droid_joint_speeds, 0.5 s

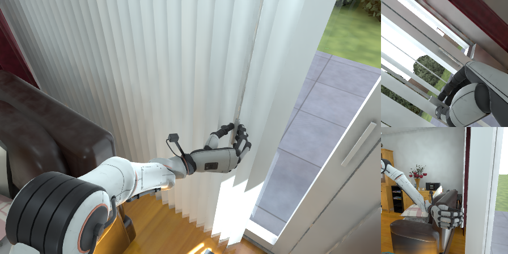R joints -61 50 91 73 -75 81, 604 638 1045, 60 80 0, 80 -60 1, 11, tips 21 51 176, 30 82 178, 5 83 177, -18 81 173, -39 81 155. Torso joints 537. Camera 338 74 1652, 14 69 -71, 98 -18 2

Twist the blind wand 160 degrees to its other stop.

[-0.21, 0.36, -0.71, 1.06, -0.55, -0.39, 1.00, 0.000, 0.004, 0.000, 0.000, -0.003, -0.002, 0.002, -0.002, 0.000, 0.001, -0.002, -0.001, 0.000, -0.002, 0.000, 0.000]
